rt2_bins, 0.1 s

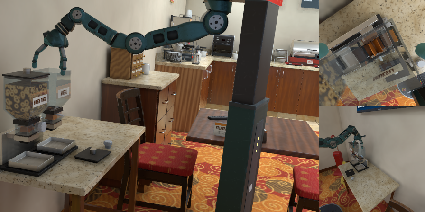R 639 363 374, 11 4 -99, -67 -73 -11, 132, tips 0 -74 153, 64 37 153, -65 37 153. Base. Camera -478 1449 585, 46 -86 -22, -87 -49 8

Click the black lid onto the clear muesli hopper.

0 122 125 133 128 128 128 57 128 130 128 125 126 128 130 126 128 128 128 128
